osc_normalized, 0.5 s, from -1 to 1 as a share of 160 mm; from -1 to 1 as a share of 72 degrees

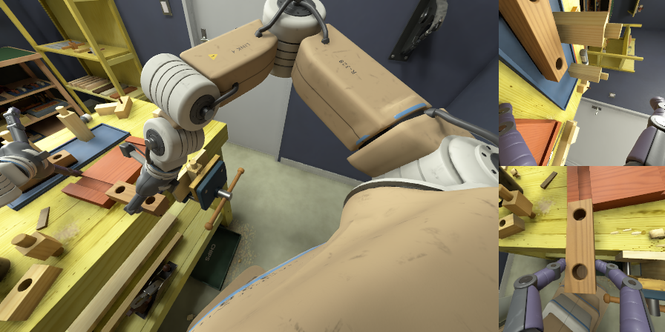R 405 2 962, 37 41 -84, 46 -86 -22, 39, tips 0 -29 145, 0 26 146. L 725 142 1005, 91 -26 -31, 34 8 94, 126, tips 0 102 126, 0 -105 126. Base. Head -40 48. Camera 87 -50 1322, 51 -43 -74, -64 -77 0

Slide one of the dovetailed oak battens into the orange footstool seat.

[0.000, -0.002, -0.048, 0.000, 0.000, 0.000, 0.62, 0.000, 0.000, 0.000, 0.000, 0.000, 0.000, -0.077, 0.130, -0.024, 0.000, 0.000, 0.000, -1.00, 0.000, 0.000, 0.000, 0.000, 0.015, 0.015, 0.000, 0.000, 0.000, 0.000, 0.000]
